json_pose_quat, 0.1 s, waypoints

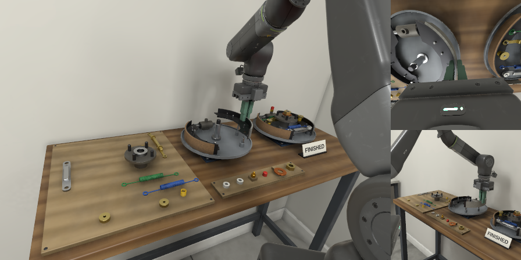R 624 149 94, 0 0 -100, 57 -82 0, 7. Base. Camera -142 242 386, 90 9 -43, 15 -99 9
{"arm": {"position": [0.624, 0.149, 0.094], "rotation": [0.001, -0.955, -0.297, -0.002], "gripper": 0.007}, "base": [0.000, 0.000, 0.000]}

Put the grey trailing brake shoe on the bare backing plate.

{"arm": {"position": [0.624, 0.151, 0.092], "rotation": [0.006, -0.955, -0.297, 0.006], "gripper": 0.000}, "base": [0.000, 0.000, -0.001]}
